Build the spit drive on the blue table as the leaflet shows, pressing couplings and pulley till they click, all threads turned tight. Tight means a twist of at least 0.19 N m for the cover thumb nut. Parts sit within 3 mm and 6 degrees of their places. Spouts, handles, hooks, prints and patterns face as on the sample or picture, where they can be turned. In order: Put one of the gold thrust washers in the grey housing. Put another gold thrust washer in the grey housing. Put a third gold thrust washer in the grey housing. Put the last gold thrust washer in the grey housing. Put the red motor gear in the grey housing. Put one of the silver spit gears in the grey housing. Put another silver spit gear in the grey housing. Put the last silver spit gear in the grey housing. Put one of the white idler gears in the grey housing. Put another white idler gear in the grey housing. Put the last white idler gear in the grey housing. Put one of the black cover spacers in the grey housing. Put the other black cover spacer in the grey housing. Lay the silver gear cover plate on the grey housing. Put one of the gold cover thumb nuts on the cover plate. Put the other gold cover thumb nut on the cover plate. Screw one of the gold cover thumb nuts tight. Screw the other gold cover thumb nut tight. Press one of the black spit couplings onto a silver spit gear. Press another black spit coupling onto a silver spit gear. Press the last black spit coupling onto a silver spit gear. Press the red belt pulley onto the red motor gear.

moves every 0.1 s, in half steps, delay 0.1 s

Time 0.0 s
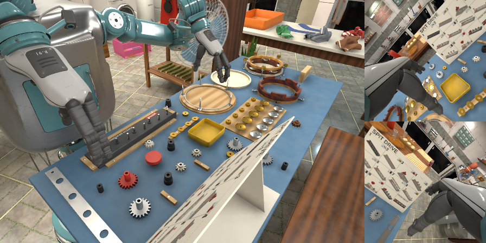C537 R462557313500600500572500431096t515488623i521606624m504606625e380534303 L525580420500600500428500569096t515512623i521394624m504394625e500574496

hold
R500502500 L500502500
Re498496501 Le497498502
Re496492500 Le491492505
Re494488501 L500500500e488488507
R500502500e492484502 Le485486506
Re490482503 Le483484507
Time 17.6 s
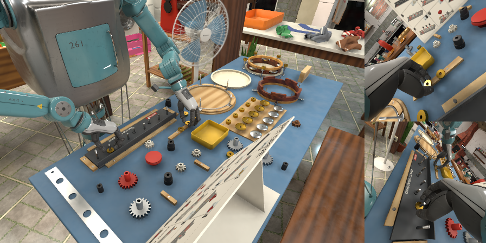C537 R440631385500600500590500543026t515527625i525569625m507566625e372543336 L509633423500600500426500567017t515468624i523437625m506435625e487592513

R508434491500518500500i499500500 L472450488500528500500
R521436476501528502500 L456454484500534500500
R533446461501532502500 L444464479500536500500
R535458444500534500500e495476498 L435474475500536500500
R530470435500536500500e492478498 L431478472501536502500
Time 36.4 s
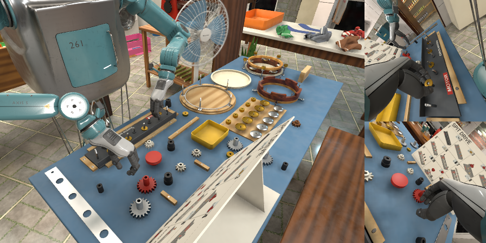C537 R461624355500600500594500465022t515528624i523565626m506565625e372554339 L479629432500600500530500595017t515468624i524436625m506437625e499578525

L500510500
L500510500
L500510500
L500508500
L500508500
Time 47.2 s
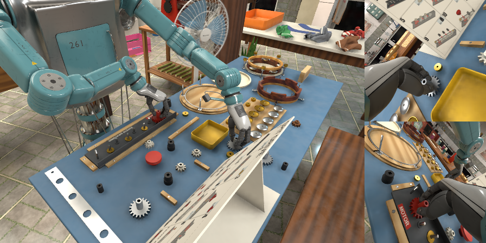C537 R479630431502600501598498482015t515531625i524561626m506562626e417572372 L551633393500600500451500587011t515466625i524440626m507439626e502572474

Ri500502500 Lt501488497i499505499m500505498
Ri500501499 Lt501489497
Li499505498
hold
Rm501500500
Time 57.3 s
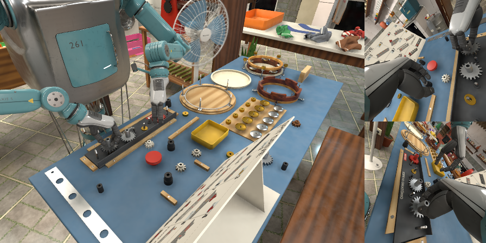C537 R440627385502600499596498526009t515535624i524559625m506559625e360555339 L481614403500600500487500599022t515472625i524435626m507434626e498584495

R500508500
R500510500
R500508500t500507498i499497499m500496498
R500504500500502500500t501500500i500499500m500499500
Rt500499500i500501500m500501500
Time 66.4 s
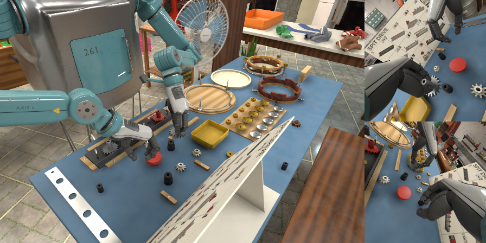C537 R473614357500600500596500526021t515529624i524565625m506565625e387545320 L496616392500600500458500591009t515465624i524441625m507441625e510589480

L488510502500502500500
hold
L500502500
hold
hold
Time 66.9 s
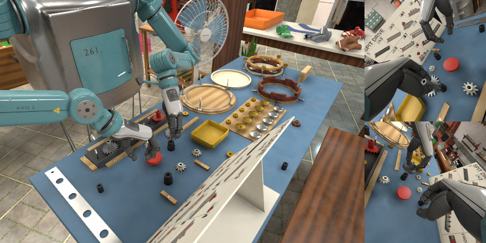C537 R473614357500600500596500526021t515529624i524565625m506565625e387545320 L494618392500600500459500591009t515465624i524441625m507441625e510589480

hold
B496500500
B485500500
B470500500
B456500499
B447500499
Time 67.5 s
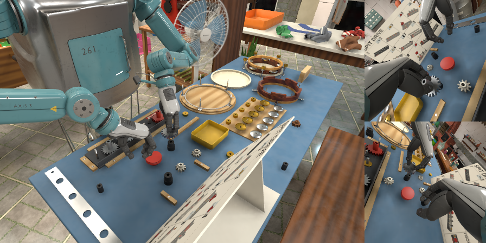C537 R466614362500600500596500526021t515529624i524565625m506565625e378545328 L488618397500600500459500591009t515465624i524441625m507441625e501589488

B445500500
L500498500 B448500500
B455500499
B467500499
B483500500
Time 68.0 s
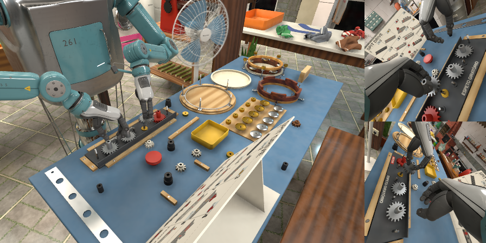C537 R444614381500600499597500526021t515529624i524565625m506565625e358545345 L466617416500600500459500591009t515465624i524441625m507441625e481589505

hold
hold
hold
hold
hold
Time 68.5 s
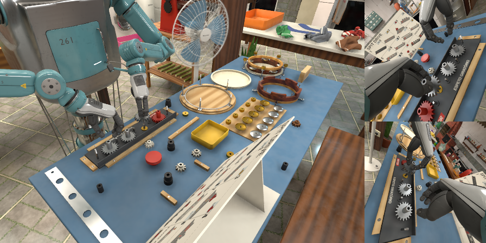C537 R443614382500600500597500526021t515529624i524565625m506565625e357545346 L465617417500600500459500591009t515465624i524441625m507441625e480589505

hold
hold
R514496497500504500500 L505508497
R532494491500510500500 L510516494
R558494485500516500500 L509522495
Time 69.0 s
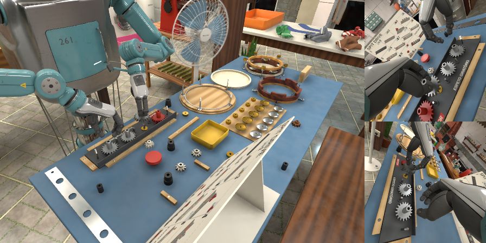C537 R445613382500600500597500524021t515529624i524565625m506565625e360545346 L465619417500600500459500591009t515465624i524441625m507441625e480589505

R579498481500522500500 L503522498
R593498477500528500500 L500516500
R598500474500530500500
R602500472500530500500e585506528 L500500500
R602502472499530498500e586506534
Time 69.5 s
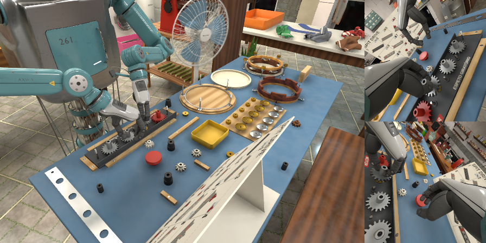C537 R467613376499600500600501502021t515529624i524565625m506565625e379548351 L466623416500600500459500591009t515465624i524441625m507441625e479590506

R603506474499530498500e586508543
R603510474499530498500
R600518473499530498500
R592530475499528498500
R566544483499524498500
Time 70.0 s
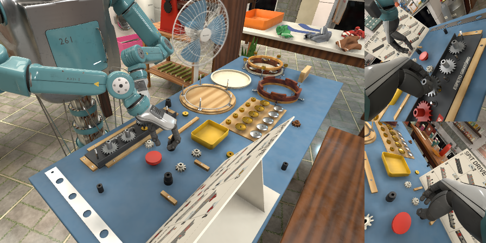C537 R493616369499600501597501476021t515529624i524565625m506565625e402551366 L466623416500600500459500591009t515465624i524441625m507441625e479590506

R540550489499518498500
R517542493499510498500
R505528497
R502516499
R500508500
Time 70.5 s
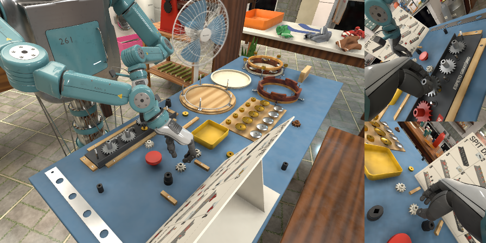C537 R501625367500600501594500465021t515529624i524565625m506565625e408556375 L466622416500600500459500591009t515465624i524441625m507441625e479590506

hold
hold
hold
R500504500 L500500500
R500508500 L501502502
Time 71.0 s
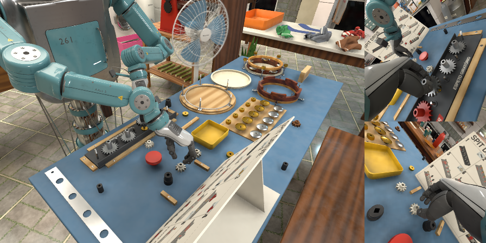C537 R501626367500600500594500465021t515529624i524565625m506565625e408557375 L466622416500600500459500591009t515465624i524441625m507441625e479590506

R500510500 L501504502
R500510500 L501506502
R500510500 L500510500
R500510500 L498510501
R500510500500502500500 L498510501499500498500
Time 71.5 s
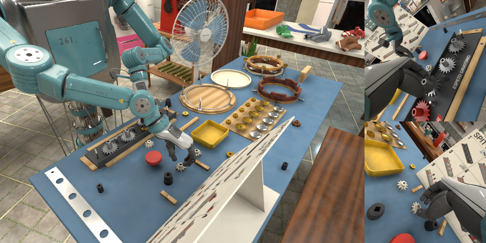C537 R501629367500600500594500465021t515529624i524565625m506565625e409558376 L466625416500600500459500591009t515465624i524441625m507441625e479590507

R500512500 L498510501
R500512500 L500510500499498498500
R498510501 L500510500499498498500
R500510500 L498508501
R500510500 L500508500499498498500
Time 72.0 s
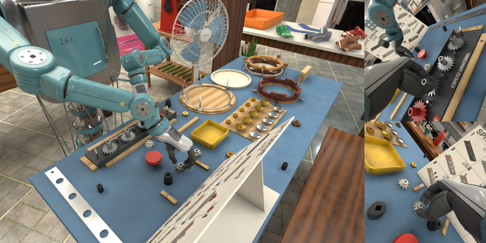C537 R501632367500600500593500464021t515529624i524565625m506565625e409560378 L466627416502600499458501591009t515465624i524441625m507441625e477591508

R501510502t500505500i500496500m500496500 L500510500
R500508500 L500510500
Rt500505500i500496500m500496500 L500508500t500493498i500504499m500504498
Rt500504500i500496500m500496500 L500504500500502500500t501500500i500500501m500501500
Rt500504500i500496500m500496500 Lt500501500i500499500m500499500
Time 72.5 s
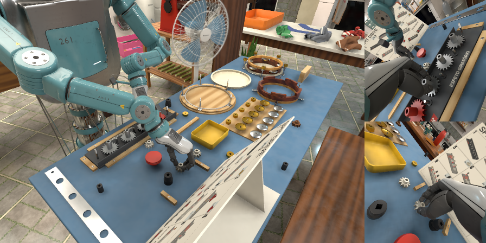C537 R501634367500600500593500465011t515534624i524560625m506561625e410560379 L466630416502600499458502591010t515466624i524441626m507440625e477592509

Rt500499500i500495500m500496500 Lt500501500i499498500m500498500
Rt501503499i499499500m500499500 Lt500502499i500498499m500497499
Rt501510497i499497499m500498499 Lt500501500m500498500
Rt502517494i498496497m500496497 Lt500501500i500499500
Rt502516494i499494497m500494496 Li500499500m500499500
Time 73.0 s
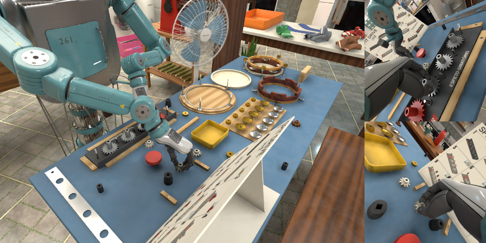C537 R501633367500600500593500465008t515536624i524559625m506559625e410560379 L466630416502600499458502591016t515468624i524438625m507437625e477592509

Ri499492497m500493497 Lt500501500i500499500
Rt501513496
hold
Rm499492497 L500498500
L500482500
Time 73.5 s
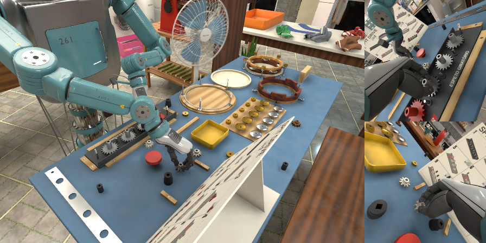C537 R501634367500600500593500464007t515536624i525558625m506559625e410560379 L466629416502600499458502591017t515469624i524437625m507437625e477592509

L503464501t500502500i500498500m500498500
L511442503
R500498500 L527430508
R498486504 L556440514501500502500
R492470507e487480468 L586460522e547458531
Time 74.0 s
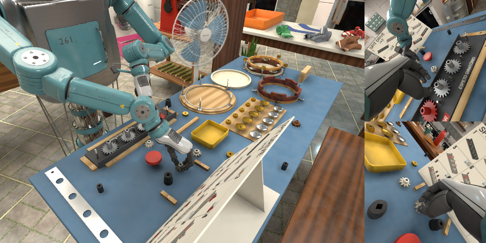C537 R501633367500600500594500465006t516537624i525558625m506558625e409560378 L472616418502600499458502591021t515471624i524435625m507435625e482587508

R473458522500498500500e468472444 L603480527501500502500
R450454538 L605492528501498502500
R432458550500498500500 L593498523501498502500
R422466558500498500500 L577500518
R419472560501496502500 L554502513
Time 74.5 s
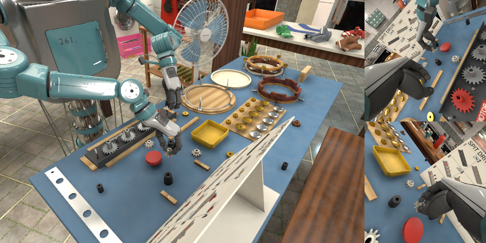C537 R488622377501600500594499466006t516537624i525558625m506558625e397555363 L497613424500600500457500590021t515471624i524435625m507435625e491578518

R415476557e450490461 L533504509500500500500
R412480555501498502500t500514495m500494497e452490468 L514504504
R409482550501498502500e452496472 L505504502
R405482543501496502500e447498472
R402486535e444500474
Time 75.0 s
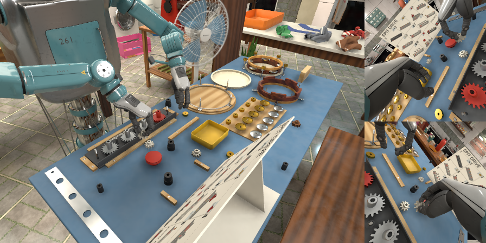C537 R464616391501600500595499469006t516537624i525558625m506558625e383553354 L501614425500600500457500590021t515471624i524435625m507435625e491577520

R400496527501498502500e439502477
R403510520501496502500
R427530514
R457544509
R482540505
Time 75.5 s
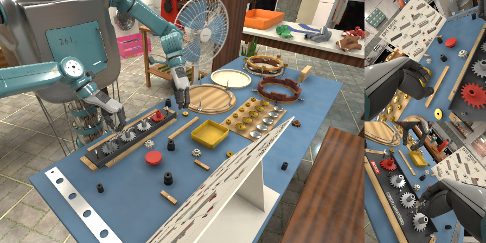C537 R444621396500600500596500471006t516537624i525558625m506558625e370557351 L501614425500600500457500590021t515471624i524435625m507435625e491577520

R495528503
R500514500t499513495
R500508500
hold
hold
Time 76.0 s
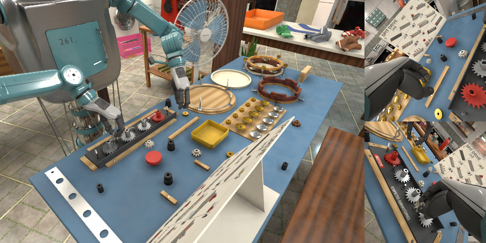C537 R443625396500600500596500471006t515537624i525558625m506558625e369559352 L501614425500600500457500590021t515471624i524435625m507435625e491577520

hold
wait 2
R502500499500488500500
R501502497500478500500
R501502497500472500500
R500502500500474500500e495478491
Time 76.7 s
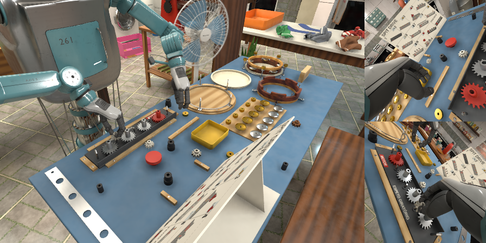C537 R443625396500600500599500483006t515537624i525558625m506558625e368557350 L501614425500600500457500590021t515471624i524435625m507435625e491577520

R502500499500484500500
R499500498500494500500
hold
R500500500
hold
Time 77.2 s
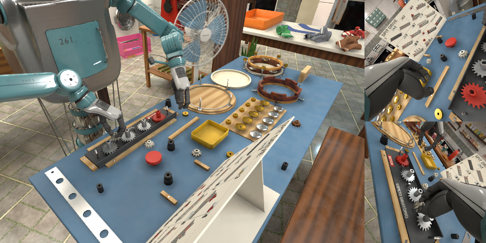C537 R443625396500600500600500491006t515537624i525558625m506558625e367555350 L501614425500600500457500590021t515471624i524435625m507435625e491577520

R501500502
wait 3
R500500500500498500500
R501502502500496500500
R501504502500496500500
R499506503
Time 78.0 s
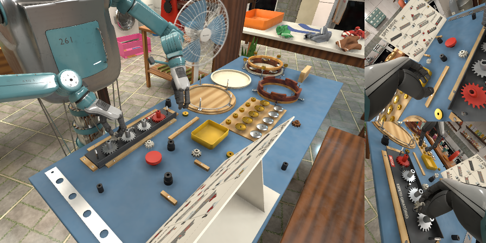C537 R443625396500600500600500492006t515537624i525558625m506558625e368555350 L501614425500600500457500590021t515471624i524435625m507435625e491577520

R498508501
R500510500
R500510500499500498500
R500510500
R500510500
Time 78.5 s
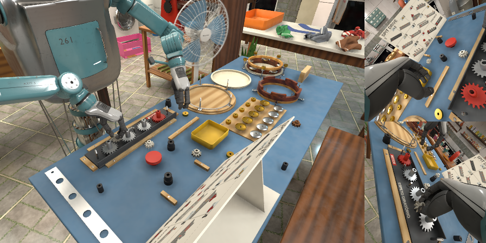C537 R443628396501600500600499493006t515537624i524557625m506558625e367557350 L501614425500600500457500590021t515471624i524435625m507435625e491577520

R500510500499500498500
R500510500
R500510500
R500508500t499507498i499497499m500497499
Rt500499500i500499500m500499500
